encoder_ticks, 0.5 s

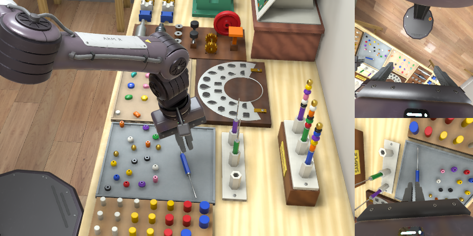R joints 77 80 -102 93 -55 -9 19, 453 -474 81, 20 -4 -98, -97 12 -20, 7. L joints 155 7 -109 116 -46 53 -150, 304 -52 413, 0 0 -100, 0 100 0, 110. Torso joints 856. Base. Camera 85 -1170 922, 32 65 -69, 90 -43 2
2925,2954,886,3110,1428,1947,2267,7,3814,2126,810,3364,1525,2651,338,110,856,0,0,2048

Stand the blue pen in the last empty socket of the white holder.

2907,2948,891,3041,1447,2067,2236,26,3814,2125,810,3364,1525,2651,338,110,856,0,0,2048
